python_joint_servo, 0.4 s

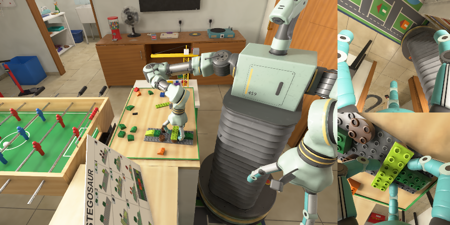R joints 58 70 -69 140 -146 118 93, 300 -322 37, 2 -7 -100, -41 91 -7, 54, tips 0 -34 136, 30 17 136, -31 17 137. L joints 111 26 -97 81 -110 117 -74, 530 137 261, 0 0 -100, 0 -100 0, 142, tips 0 82 147, 71 -41 147, -71 -41 147. Torso joints 291. Base. Camera 862 31 708, -64 -45 -62, -54 84 -5
right.servo_j([1.007, 1.223, -1.196, 2.445, -2.541, 2.059, 1.632])
right.gripper.move(0.054)
right.move_thumb(0.000, -0.034, 0.136)
right.move_index(0.030, 0.017, 0.136)
right.move_middle(-0.031, 0.017, 0.137)
left.servo_j([1.943, 0.447, -1.701, 1.414, -1.924, 2.042, -1.295])
left.gripper.move(0.142)
left.move_thumb(0.000, 0.082, 0.147)
left.move_index(0.071, -0.041, 0.147)
left.move_middle(-0.071, -0.041, 0.147)
torso.move(0.291)
base.move(0.000, 0.000, 0.000)

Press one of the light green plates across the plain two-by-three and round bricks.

right.servo_j([1.027, 1.265, -1.136, 2.424, -2.427, 2.032, 1.585])
right.move_thumb(0.000, -0.035, 0.137)
right.move_middle(-0.032, 0.018, 0.137)
